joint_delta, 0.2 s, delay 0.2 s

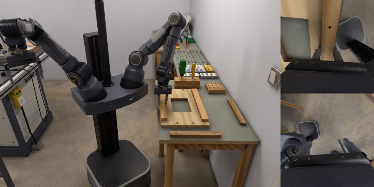R joints -30 -28 -41 91 -39 104 -20, 205 -484 401, 0 0 -100, 0 -100 0, 110. L joints 35 31 22 142 -86 30 32, 266 249 43, 1 0 -100, -58 -81 -1, 38. Torso joints 586. Base. Camera 1216 -540 810, -73 47 -49, 55 83 -2

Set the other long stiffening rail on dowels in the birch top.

R500501501498500501500500 L499510495499482499516515 B500500500
